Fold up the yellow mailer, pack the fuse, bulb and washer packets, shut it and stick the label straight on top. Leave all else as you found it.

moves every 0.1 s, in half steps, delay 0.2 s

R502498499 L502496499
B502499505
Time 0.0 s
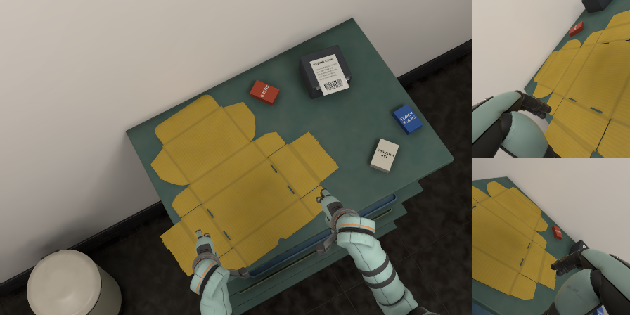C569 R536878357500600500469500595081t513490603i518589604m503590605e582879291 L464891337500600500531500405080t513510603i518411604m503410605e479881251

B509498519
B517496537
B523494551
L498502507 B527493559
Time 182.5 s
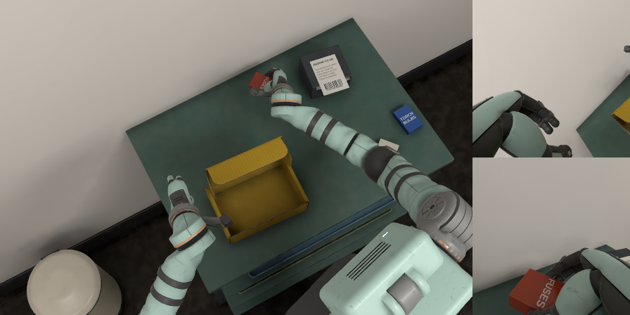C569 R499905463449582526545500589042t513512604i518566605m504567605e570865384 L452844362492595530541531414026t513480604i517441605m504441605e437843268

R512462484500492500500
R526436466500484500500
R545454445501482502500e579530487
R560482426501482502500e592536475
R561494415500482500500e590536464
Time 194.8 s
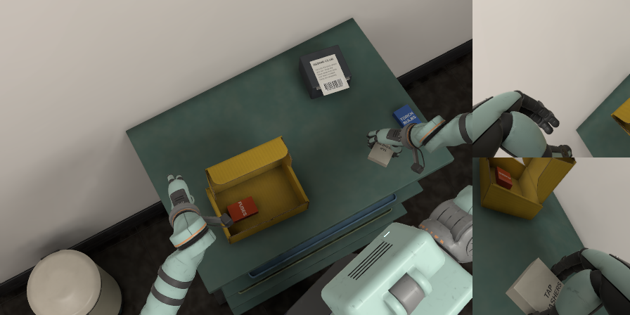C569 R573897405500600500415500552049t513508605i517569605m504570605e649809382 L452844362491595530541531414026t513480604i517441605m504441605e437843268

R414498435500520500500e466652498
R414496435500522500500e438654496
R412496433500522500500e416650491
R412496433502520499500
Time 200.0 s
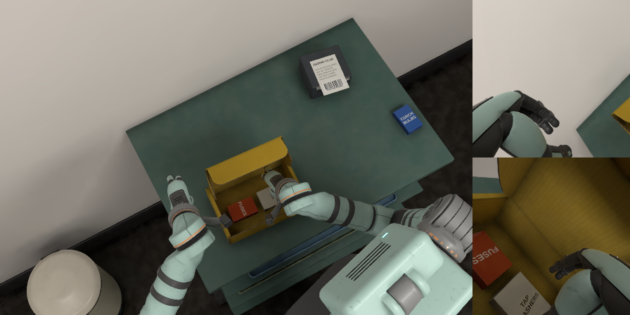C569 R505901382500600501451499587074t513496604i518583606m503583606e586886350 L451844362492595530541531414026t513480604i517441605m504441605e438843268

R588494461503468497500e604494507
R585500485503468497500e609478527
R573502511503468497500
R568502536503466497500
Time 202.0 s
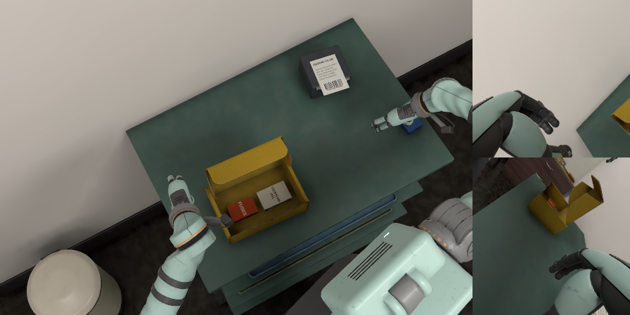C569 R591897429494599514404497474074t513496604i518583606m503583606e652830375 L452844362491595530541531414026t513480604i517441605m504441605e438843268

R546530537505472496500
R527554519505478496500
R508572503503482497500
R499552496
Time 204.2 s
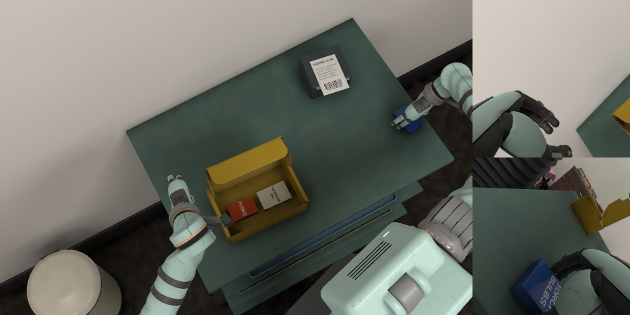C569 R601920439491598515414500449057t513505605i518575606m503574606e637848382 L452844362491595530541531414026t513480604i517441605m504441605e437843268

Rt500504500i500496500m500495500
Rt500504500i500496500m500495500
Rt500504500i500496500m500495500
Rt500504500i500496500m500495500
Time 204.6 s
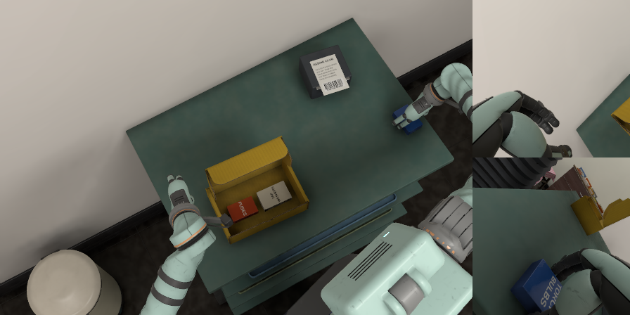C569 R601920439491598515414500449049t513508605i518571606m503569606e637848382 L452844362491595530541531414026t513480604i517441605m504441605e437843268

Rt500499500i500496500m500500499
Ri500495500
Rt500501500i500500499m500499500
Rt500509499i500497499m500496499
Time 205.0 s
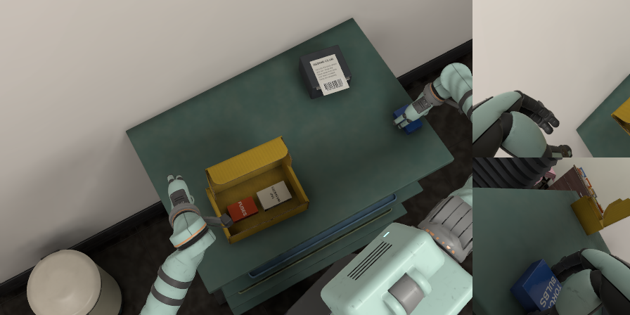C569 R601920439491598515414500449047t513508605i518567606m503568605e637848382 L452844362491595530541531414026t513480604i517441605m504441605e437843268

Rt501516498i500494499m500494499
Rt501518498i500490499m500493499
hold
Rt500517498i500489499m500492499
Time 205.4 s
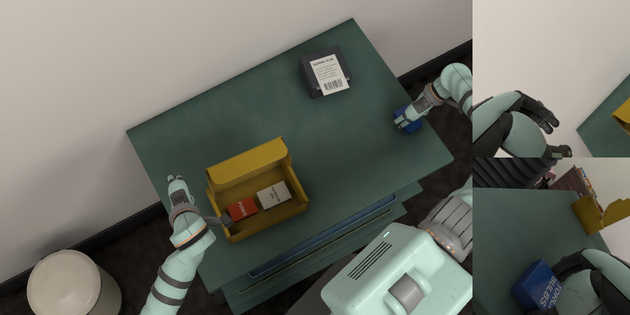C569 R601920439491598515414500449043t513510605i518566605m503566605e637848382 L452844362491595530541531414026t513480604i517441605m504441605e437843268

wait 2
R500476497
R500454497
R500436497
R500430497
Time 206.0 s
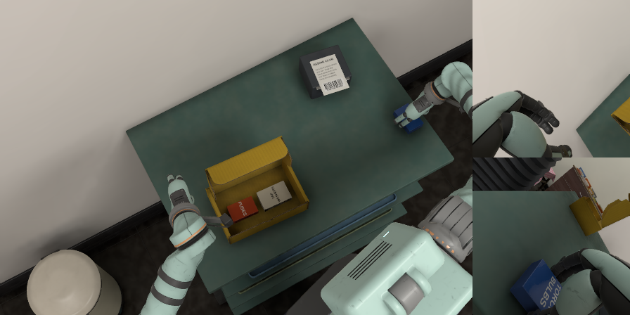C569 R601914439491598515414500449043t513510605i518565605m503566605e640846381 L452844362491595530541531414026t513480604i517441605m504441605e437843268

R500452497
hold
hold
hold
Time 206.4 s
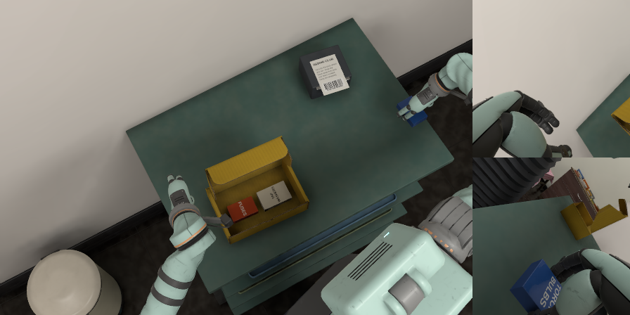C569 R601906439491598515414500449043t513510605i518565605m503566605e643840381 L452844362491595530541531414026t513480604i517441605m504441605e437843268

R488460489500512500500e522468494
R472430474500524500500e542442482
R448450452500528500500e537454478 L500496494
R426480437498528501500
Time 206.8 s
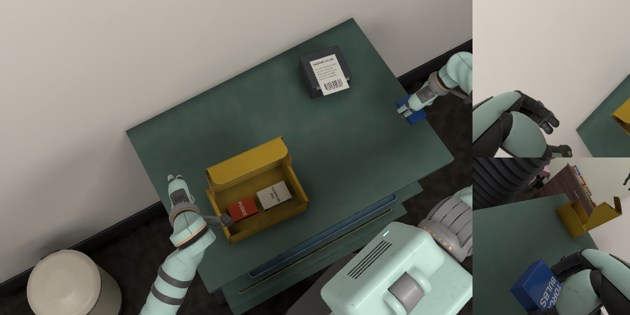C569 R598899437493598516410500457043t513510605i518565605m503566605e648833379 L452844363491595530541531414026t513480604i517441605m504441605e437843268

R418494431498528501500
R415496430500528500500
R414496432501528502500
R414496429500528503500
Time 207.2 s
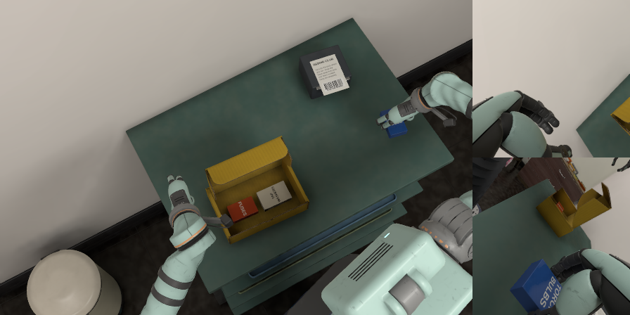C569 R581897423497599517403501477043t513510605i518565605m503566605e652827376 L452844362491595530541531414026t513480604i517441605m504441605e438843268

R414496426500528503500t502518497e480490526
R415496423500526503500e479532516
R413496425500526503500e476584500
R413494430500528503500e462616490
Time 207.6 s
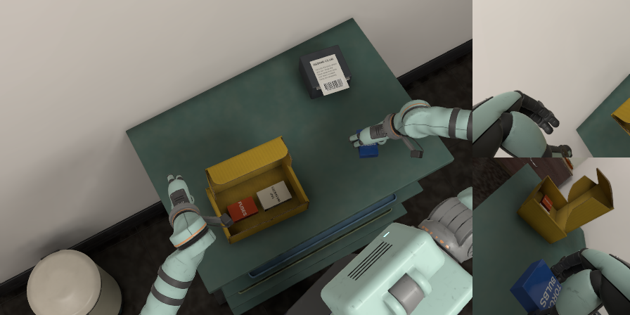C569 R560898406501598517400501500043t514510605i518566605m503566605e649827380 L452844362491595530541531414026t513480604i517441605m504441605e438843268

R414494432498530501500e445622489
R414494432500530500500e426620488
R415494430501528502500e412614484
R415496430501528502500e398606477
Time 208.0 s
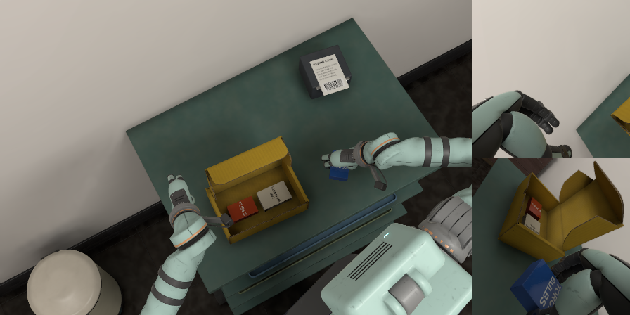C569 R540897391504598517403500523043t514510605i518566605m503566605e637853378 L452844362491595530541531414026t513480604i517441605m504441605e438843268

R415496433500530500500e385600468
R416494440500532500500
R413496461500530500500
R410498488500526500500t500517497i499490498
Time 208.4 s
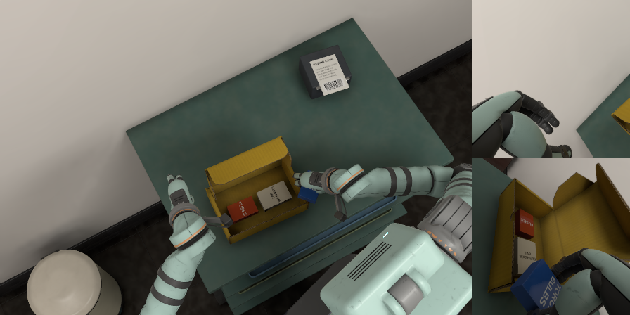C569 R521897378508598516411500545043t514510605i518566605m503566605e612875371 L452844362491595530541531414026t513480604i517441605m504441605e438843268

R412510515500526500500
R424528532500526500500
R456554525501520502500
R486572512500514503500e498498501
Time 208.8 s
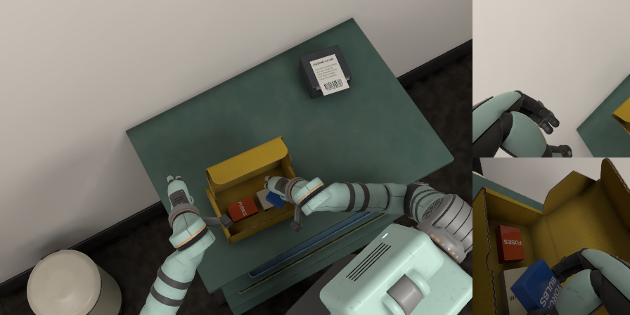C569 R503902382511598514421500561043t514510604i517566605m503566605e589881366 L451844362492595530541531414026t513480604i517441605m504441605e438843268

R503562503e511498504
R507540502500502500500e510498505
R504518502
hold
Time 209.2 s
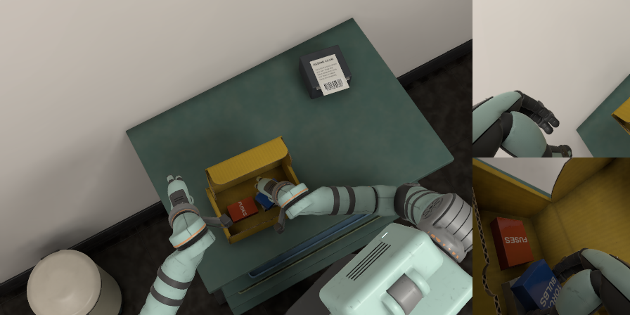C569 R502913383512598513424500565043t514510604i517566605m503566605e589881366 L452844362491595530541531414026t513480604i517441605m504441605e438843268

Rt499517498
hold
hold
hold
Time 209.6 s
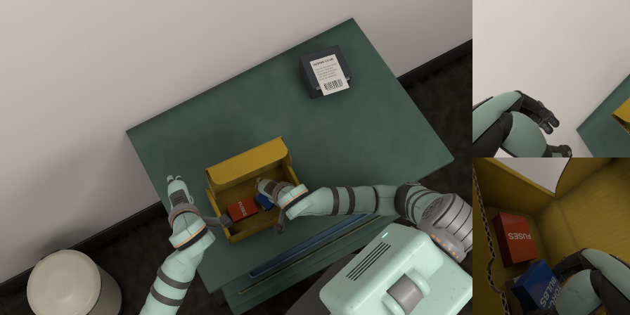C569 R502914383511598513424500565043t513510604i517565605m503566605e589881366 L452844362492595530541531414026t513480604i517441605m504441605e438843268

R504498499
R506498500
hold
hold
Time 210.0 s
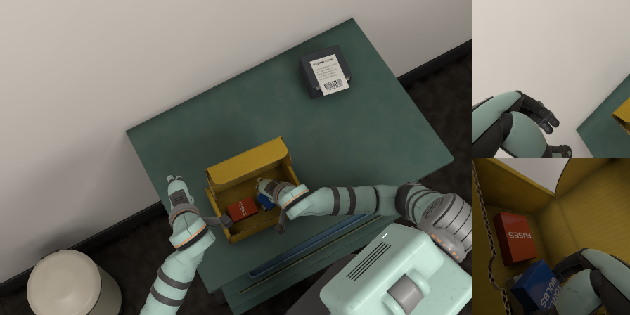C569 R503914383511598513424500565043t513510605i517565605m503566605e589881366 L452844362492595530541531414026t513480604i517441605m504441605e438843268

hold
Rt500509499i500495499m500496499 L503496500t500506500i500494500m500494500
Rt501500500i500499500m500499500 L504498502t500511500i500489500m500488500
Rt500499500i500501500m500501500 Lt500516500i500484500m500484500
R502492499t500499500i500502500m500502500 L507500502t500518500i500482500m500482500
R505468496500502503500t500499500i500503500m500503500 L531514518497502500500t500517500i500482499m500482500
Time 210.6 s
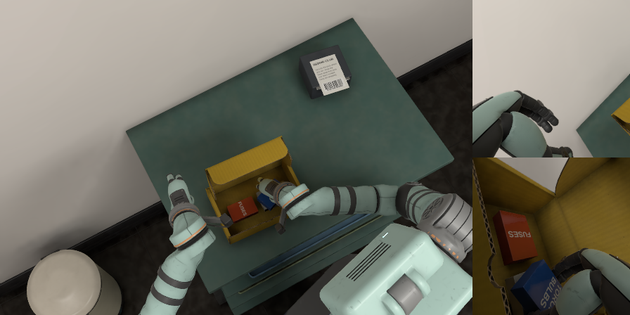C569 R503914383511598513424500565046t513508605i517566605m503566606e590881366 L452844363492595530541531414046t513489604i517431606m504431605e438843268

R512444495497504505500t500498500i500503500m500503500 L556528534494506502500t500516499m500485500
R531436489489508512500t500493500i500508500m500509500 L568536542494508502500i500492499
R547442483483512520500t500488500i500513500m500513500 L569536543493506501500
R545460485481516524500i500512500m500512500e551506479 L569536543493506501500
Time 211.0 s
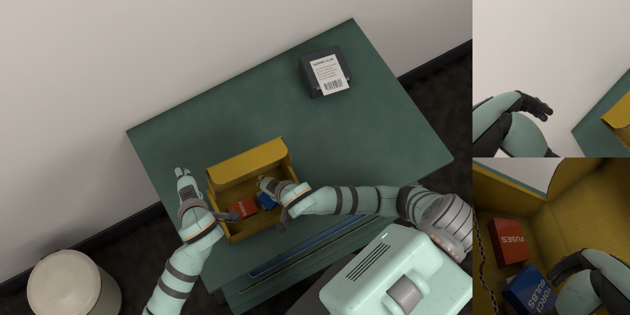C569 R504906382508599511425499567050t513507605i517569605m503569606e592882364 L460849368492596528538529412080t513508604i517414605m504413606e442846277

R539478487481518524500e551504482 L569534543493506501500i500499500
R536490490481516524500 L568530547492502499500
R535494491481516524500 L565526550490498498500
R534494494480516523500 L566518554489492496500
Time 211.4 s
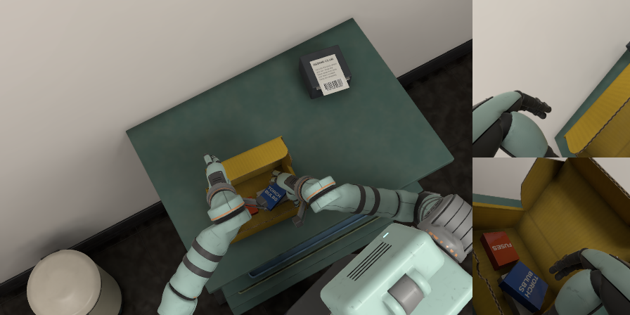C569 R513899379490599497434496575074t513495605i517582605m503582606e604883359 L475858377492597522535523409080t513511603i518411604m504411606e451848290

R531496496480516523500 L563510551489488494500e552476572
R528498502481516524500 L539502530493492495500e527476543
R524498506481516524500 L512498508e509488513
R519498510481516524500
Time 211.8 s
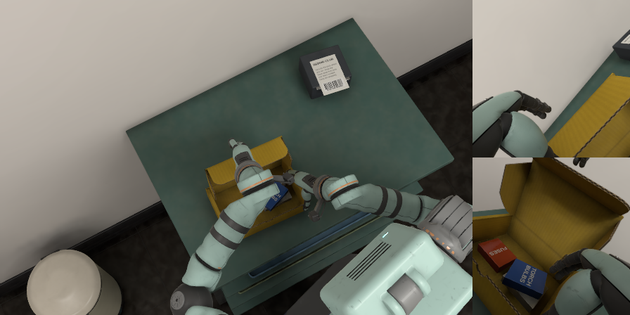C569 R520898378469593483446497584075t513495605i517582605m503582606e616882353 L489862389494599512541514410080t513511603i518411604m504411606e461845303

R516498512481516524500
R514500517481516524500
R511502519481516524500
R502510530486512520500
